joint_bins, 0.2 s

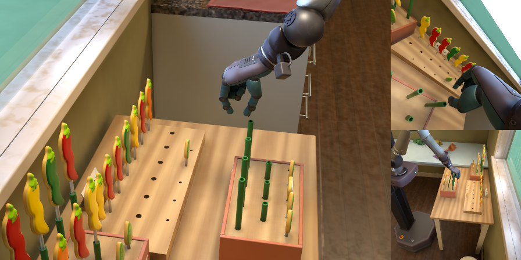R joints -9 36 25 115 79 -30 -73, 499 198 240, 2 -11 -99, 99 14 0, 10, tips 15 29 124, 15 65 125, 7 44 74, -10 40 66, -21 39 59. Torso joints 821. Base. Camera 250 1181 863, 28 -78 -56, -94 -34 2

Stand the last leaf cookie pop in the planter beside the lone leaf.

133 144 121 103 136 137 105 28 128 128 128 128 128 128 128 128 128 128 128 128 128 128 128 128 128 128 128
